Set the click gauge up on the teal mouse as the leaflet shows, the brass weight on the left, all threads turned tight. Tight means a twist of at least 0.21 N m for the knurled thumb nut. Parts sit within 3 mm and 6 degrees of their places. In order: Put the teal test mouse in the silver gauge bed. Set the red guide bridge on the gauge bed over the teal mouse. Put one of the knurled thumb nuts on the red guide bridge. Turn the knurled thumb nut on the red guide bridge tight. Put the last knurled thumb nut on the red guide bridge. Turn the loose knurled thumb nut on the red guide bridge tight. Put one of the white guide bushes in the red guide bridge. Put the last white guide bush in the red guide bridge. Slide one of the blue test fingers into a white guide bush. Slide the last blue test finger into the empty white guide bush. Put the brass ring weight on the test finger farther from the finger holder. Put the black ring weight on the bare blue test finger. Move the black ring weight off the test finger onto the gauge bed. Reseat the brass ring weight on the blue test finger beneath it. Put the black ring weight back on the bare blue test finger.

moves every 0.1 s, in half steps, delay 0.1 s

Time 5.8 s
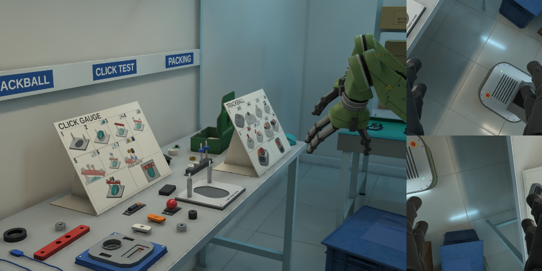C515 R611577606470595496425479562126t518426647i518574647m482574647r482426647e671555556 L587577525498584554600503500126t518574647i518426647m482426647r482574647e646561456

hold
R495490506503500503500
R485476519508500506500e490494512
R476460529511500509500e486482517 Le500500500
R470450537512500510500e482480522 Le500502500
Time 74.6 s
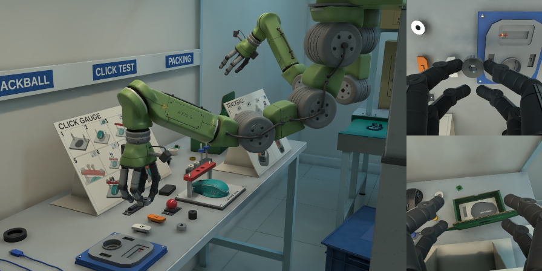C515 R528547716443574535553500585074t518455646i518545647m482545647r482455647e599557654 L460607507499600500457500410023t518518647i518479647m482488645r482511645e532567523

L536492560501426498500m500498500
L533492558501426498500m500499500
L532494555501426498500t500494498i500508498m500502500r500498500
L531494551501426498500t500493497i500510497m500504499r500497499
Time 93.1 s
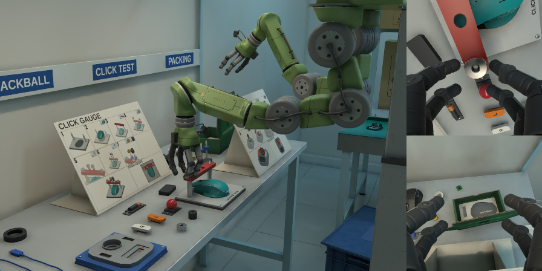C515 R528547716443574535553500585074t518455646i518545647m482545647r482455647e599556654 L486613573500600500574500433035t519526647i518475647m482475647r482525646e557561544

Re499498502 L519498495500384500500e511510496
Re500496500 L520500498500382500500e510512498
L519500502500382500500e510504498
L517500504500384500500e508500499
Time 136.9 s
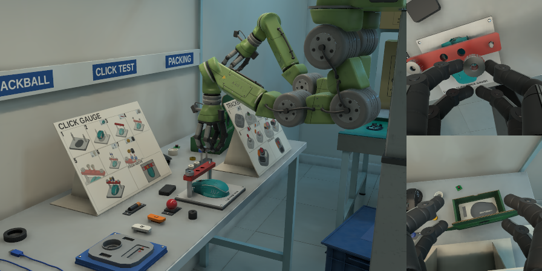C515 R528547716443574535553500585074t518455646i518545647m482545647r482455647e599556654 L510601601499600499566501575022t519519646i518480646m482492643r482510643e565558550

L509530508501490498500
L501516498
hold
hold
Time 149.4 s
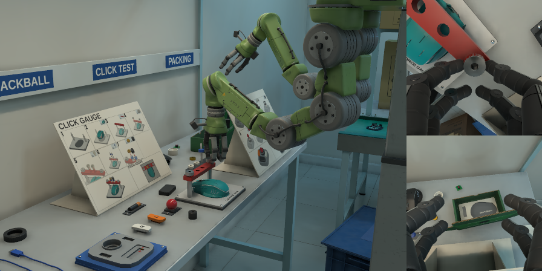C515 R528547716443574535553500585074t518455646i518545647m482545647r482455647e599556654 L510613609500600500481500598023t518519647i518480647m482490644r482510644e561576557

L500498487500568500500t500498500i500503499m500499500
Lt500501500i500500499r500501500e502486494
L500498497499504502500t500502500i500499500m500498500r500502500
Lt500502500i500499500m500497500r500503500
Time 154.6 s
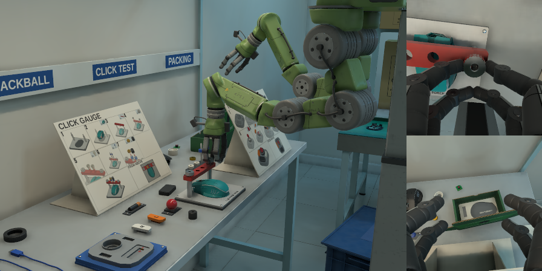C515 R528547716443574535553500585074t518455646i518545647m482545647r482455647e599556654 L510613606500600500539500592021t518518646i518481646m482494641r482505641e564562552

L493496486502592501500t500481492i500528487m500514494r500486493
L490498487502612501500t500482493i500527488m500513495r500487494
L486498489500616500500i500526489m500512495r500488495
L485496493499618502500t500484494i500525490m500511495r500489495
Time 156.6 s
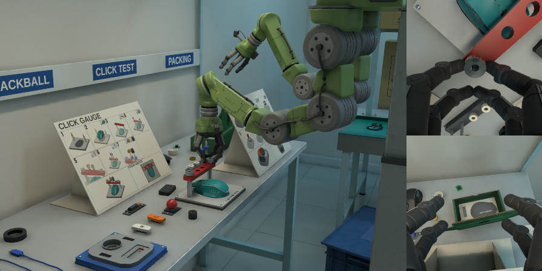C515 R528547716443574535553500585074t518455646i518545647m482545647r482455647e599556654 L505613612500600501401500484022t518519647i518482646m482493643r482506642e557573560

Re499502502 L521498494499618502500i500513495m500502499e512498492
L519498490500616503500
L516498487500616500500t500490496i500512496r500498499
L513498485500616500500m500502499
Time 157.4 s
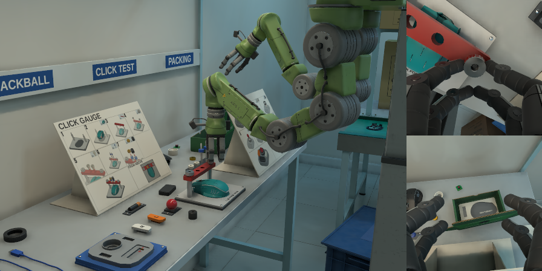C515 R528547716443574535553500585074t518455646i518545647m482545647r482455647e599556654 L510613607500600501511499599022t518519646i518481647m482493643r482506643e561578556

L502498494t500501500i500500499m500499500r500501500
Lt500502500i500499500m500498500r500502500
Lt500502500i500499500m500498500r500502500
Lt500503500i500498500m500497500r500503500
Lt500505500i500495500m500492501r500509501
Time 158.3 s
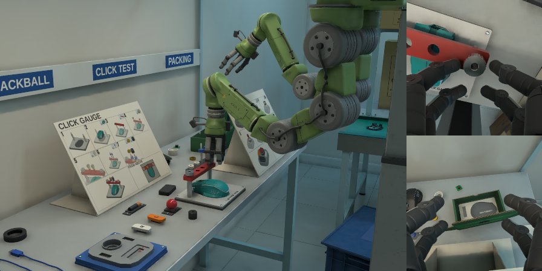C515 R528547716443574535553500585074t518455646i518545647m482545647r482455647e599556654 L510613607500600500521500598035t518526647i518474646m482481645r482519645e561578556

L501498506500452500500
L501500511500410500500r500502500
L499500514500388500500
L496498515500384500500r500501500
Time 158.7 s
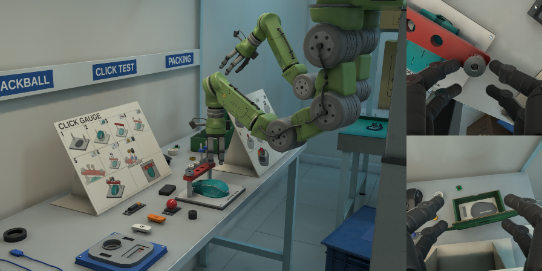C515 R528547716443574535553500585074t518455646i518545647m482545647r482455647e599556654 L510613609500600500476500597035t518526647i518475647m482475647r482525646e561575557

L491498511500384500500
L488500508500382500500
L486498507502382501500
L483498504502384501500
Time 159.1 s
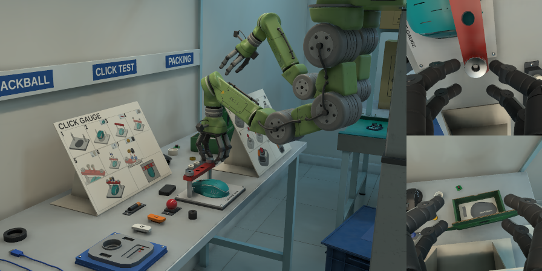C515 R528547716443574535553500585074t518455646i518545647m482545647r482455647e599556654 L508613612500600500416500554035t518526647i518475647m482475647r482525646e560571558

L483498499500384500500
L484498494500384500500
L486498491500384500500
L486500489501384498500
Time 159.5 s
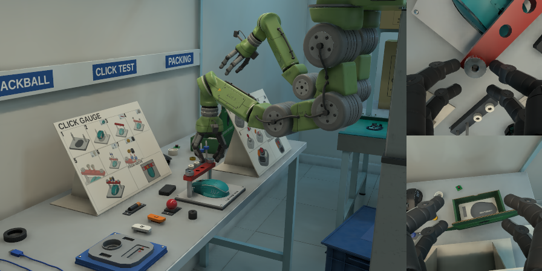C515 R528547716443574535553500585074t518455646i518545647m482545647r482455647e599556654 L504613612500600500405500469035t518526647i518475647m482475647r482525646e558566558

L489500485501384498500
L491498482500384500500
L497498482500384500500
L500498482500384500500
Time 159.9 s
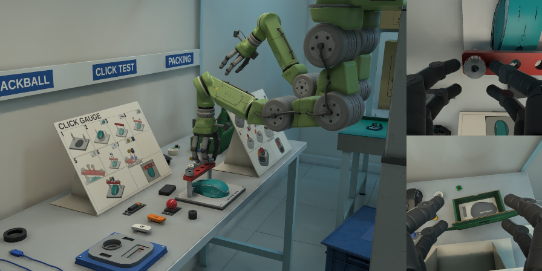C515 R528547716443574535553500585074t518455646i518545647m482545647r482455647e599556654 L502613610500600500462501407035t518526647i518475647m482475647r482525646e558562557

L504500480500384500500e506498489
L507500479500384500500e509510489
L510498482500384500500e509510489
L511496486500382500500e509506492
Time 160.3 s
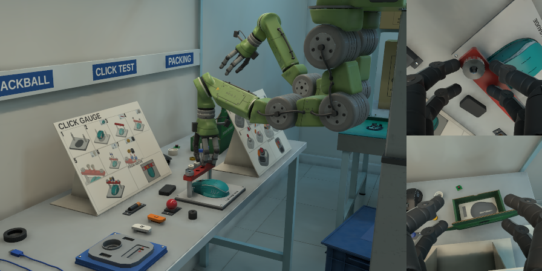C515 R528547716443574535553500585074t518455646i518545647m482545647r482455647e599557655 L502614606500600501546500411035t518526647i518475647m482475647r482525646e559561555

L516500490501382498500e512508492
L518500491501384498500e511506493
Re499498502 L519498495500384500500e509508495
Re500496500 L520498498500384500500e508510496
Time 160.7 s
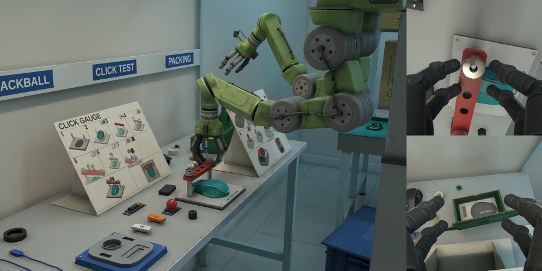C515 R528547716443574535553500585074t518455646i518545647m482545647r482455647e598557655 L505613604500600501598500478035t518526647i518475647m482475647r482525646e562562552

L519500502501382498500e506504499
L516500506501382498500e504498501
L515500510498384499500e502498504
L511498512498392499500e499496507
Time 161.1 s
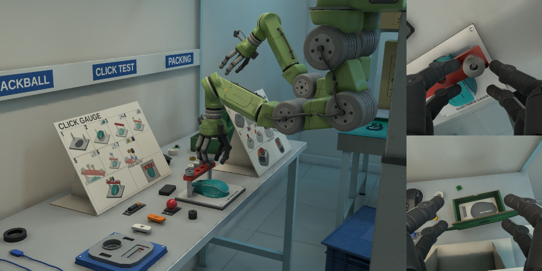C515 R528547716443574535553500585074t518455646i518545647m482545647r482455647e599556654 L508613604500600501579500561035t518526647i518475647m482475647r482525646e564563551

L506498508500432500500e499496504
L504498501502474501500
L503500497
hold
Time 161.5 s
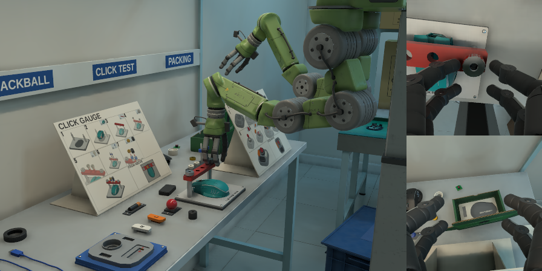C515 R528547716443574535553500585074t518455646i518545647m482545647r482455647e599556654 L510613606500600500538500592035t518526647i518475647m482475647r482525646e564563552

Lt500497500i500503500m500503500r500498500
Lt500495500i500505500m500505500r500496500
Lt500495500i500505500m500505500r500496500
Lt500495500i500505500m500505500r500496500
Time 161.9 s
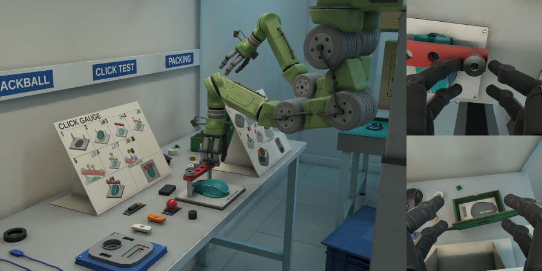C515 R528547716443574535553500585074t518455646i518545647m482545647r482455647e599556654 L510613606500600501538500592031t518523647i518477647m482477647r482524646e564563552

Lt500495500i500505500m500505500r500496500
Lt500499500i500501500r500496500
Lt500496499i500507498m500506498r500495499
Lt500486494i500521491m500518492r500483493
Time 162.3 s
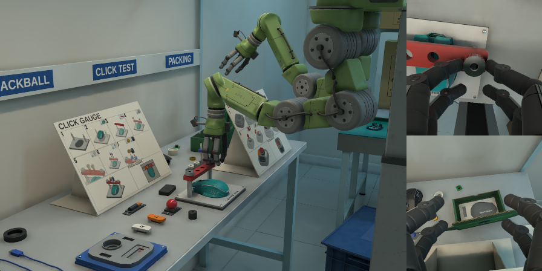C515 R528547716443574535553500585074t518455646i518545647m482545647r482455647e599556654 L510613606499600501538500592024t518520647i518479647m482483647r482519646e564563552

L500500497500508500500t500479490i500531485m500527486r500474487
L496498492500548500500t500481492i500527488m500520490r500480491
L493498486500592500500i500525490m500510496r500490496
L489498485500612500500t500485494i500523491m500508497r500492497
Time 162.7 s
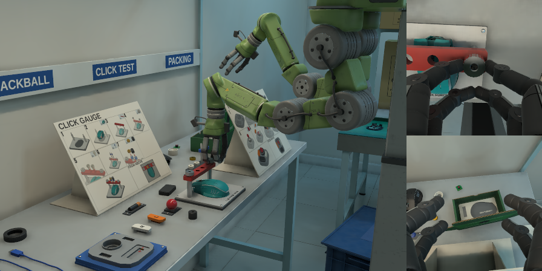C515 R528547716443574535553500585074t518455646i518545647m482545647r482455647e599556654 L510614606500600500552500586021t519518646i518481646m482496641r482507641e564563552

L486498489500616500500t500486495i500522492m500506498r500493498
L484498494500618500500t500487496i500520493m500505498r500495498
L484498497502618501500t500488496i500518493m500503498r500496498
L483498502502616501500t500490496i500517494m500502499r500498499
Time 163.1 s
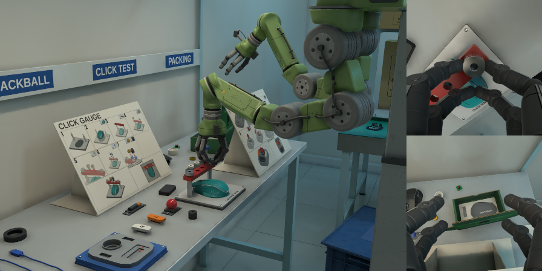C515 R528547716443574535553500585074t518455646i518545647m482545647r482455647e599556654 L507614603500600500598500517021t518518646i518481647m482495642r482507643e562566552

L485498506500616500500t500491497i500514495m500499500r500501500
L488498508499618502500t500492497i500512496m500498501r500502501
L490498512502618501500t500493497r500502501
L493498515500618500500t500493498m500498501
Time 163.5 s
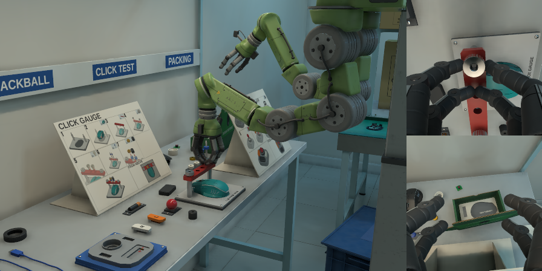C515 R528547716443574535553500585074t518455646i518545647m482545647r482455647e599556654 L503613604500600500577500436022t518518647i518480647m482494642r482509643e559569555

L497498516500618500500i500511497
L502498517502616501500i500512496m500500501
L506498518502618501500
L510498516500618500500e495504512
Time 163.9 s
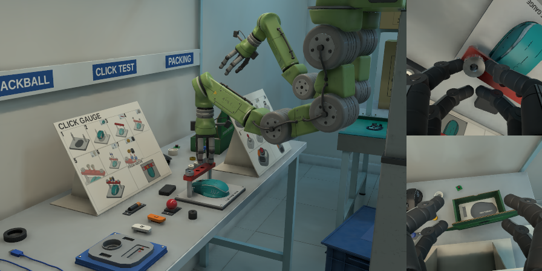C515 R528547716443574535553500585074t518455646i518545647m482545647r482455647e599556654 L501613608500600501500501400022t518519647i518480647m482492643r482510644e556572558

L513498516500616500500t500494498i500510497m500498500r500502501e498498509
L517498511500616500500i500509497m500497500r500503501e502500507
L519498508500618500500t500495498i500507498m500496501r500504501e505500504
L519498505500618500500e506500502
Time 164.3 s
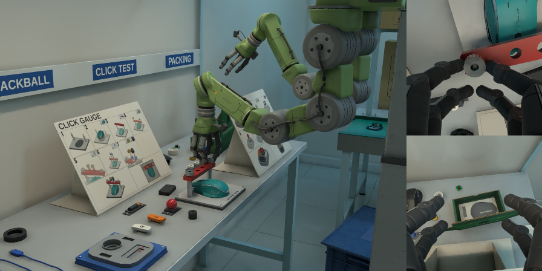C515 R528547716443574535553500585074t518455646i518545647m482545647r482455647e599556654 L503613611500600501424500436023t518519647i518481647m482492644r482511644e556573559

L522498502500618500500t500492497i500509497m500501500r500499500e508500499
L521500497500616503500t500490496i500512496m500504498r500496498e511500496
L519500492502616501500t500488496i500513495m500506497r500494498
L519498490500616500500m500505498
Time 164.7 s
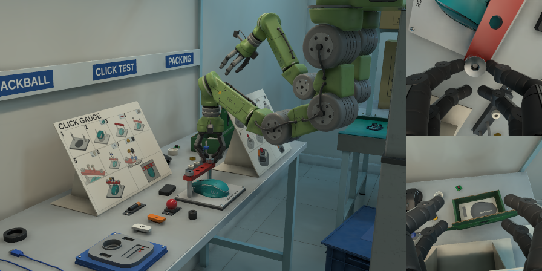C515 R528547716443574535553500585074t518455646i518545647m482545647r482455647e599556654 L506613612500600501401500517022t518520647i518481647m482491644r482512644e558573559

L516498487499616502500t500489496i500513495
L514498483499618502500i500513496m500501500
L510498482500618500500t500490497i500512496r500499500
L505498481500616500500i500511496m500499500r500501500
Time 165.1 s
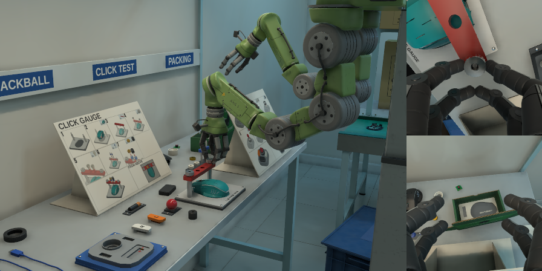C515 R528547716443574535553500585074t518455646i518545647m482545647r482455647e599556654 L510613610500600501460499592022t518519647i518481647m482494643r482509643e560578557

L502498481500608500500t500493498i500509497
L502498488500568500500t500498499i500503499r500500499
L502498494t500501500i500500499r500499500
Lt500502500i500499500m500499500r500501500
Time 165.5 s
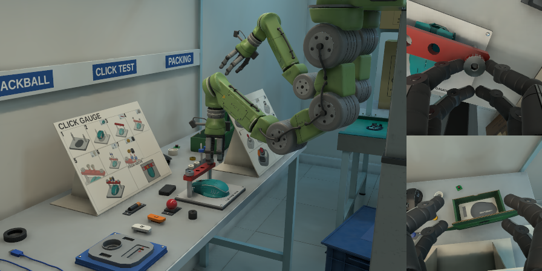C515 R528547716443574535553500585074t518455646i518545647m482545647r482455647e599556654 L510613607500600501520499598023t518519647i518480647m482493643r482509643e561579556

L501498498500500500500t500502500i500499500m500498500r500502501
Lt500502500i500498500m500497500r500503500
Lt500505499i500495499m500491501r500509501
Li500495500m500486503r500512503
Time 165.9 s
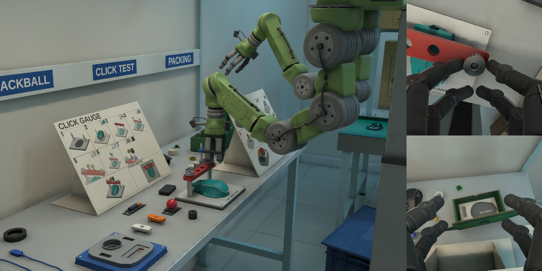C515 R528547716443574535553500585074t518455646i518545647m482545647r482455647e599556654 L510613607500600501522499598030t518523647i518478647m482490643r482512643e561579556

Lt500502500i500497500m500487503r500511503
Lm500490502r500508502
L501500498500492500500m500494501r500505501
L502500504500456500500
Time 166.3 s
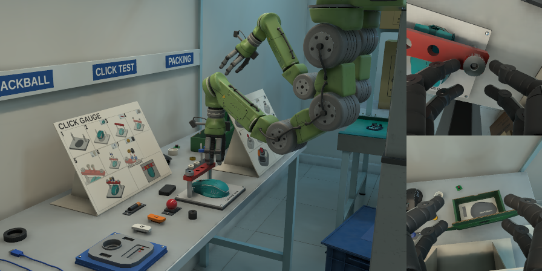C515 R528547716443574535553500585074t518455646i518545647m482545647r482455647e599556654 L510613607500600501519499598035t518525647i518475647m482477646r482523646e561579556

L501498511500416500500m500498501
L499498514500396500500
L497498513500392500500
L493498512500392500500
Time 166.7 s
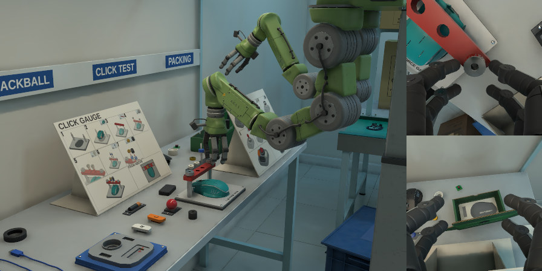C515 R528547716443574535553500585074t518455646i518545647m482545647r482455647e599556654 L510613610500600500460500592035t518525647i518475647m482475647r482525646e561576557

L490498510500392500500
L486498507500392500500
L486498504500392500500
L486498501502394501500
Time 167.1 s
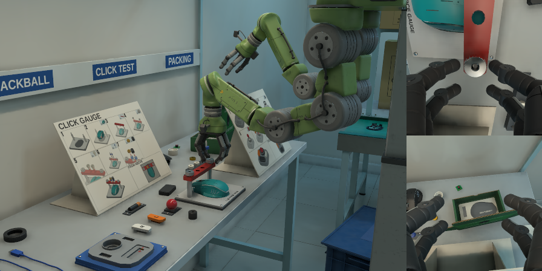C515 R528547716443574535553500585074t518455646i518545647m482545647r482455647e599556654 L507613612500600500403500525035t518525647i518475647m482475647r482525646e559570558

L486500499502394501500
L487500494500392500500
L486498491500392500500
L486498489500392500500
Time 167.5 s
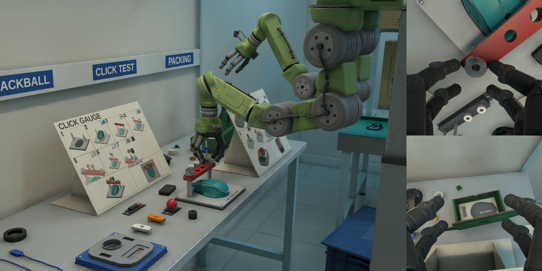C515 R528547716443574535553500585074t518455646i518545647m482545647r482455647e599556654 L504613612500600500410500456035t518525647i518475647m482475647r482525646e558567559

L489498485501392498500
L493498484501392498500
L496498483500392500500
L500498482500394500500
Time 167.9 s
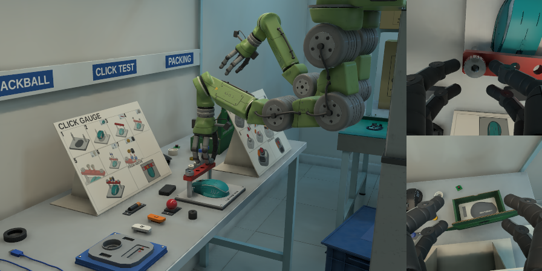C515 R528547716443574535553500585074t518455646i518545647m482545647r482455647e599556654 L502613609500600501469501405035t518525647i518475647m482475647r482525646e557562557

L502500481500394500500e506494489
L504500483500392500500e506504489
L506498484500400500500e506508492
L506498489500438500500
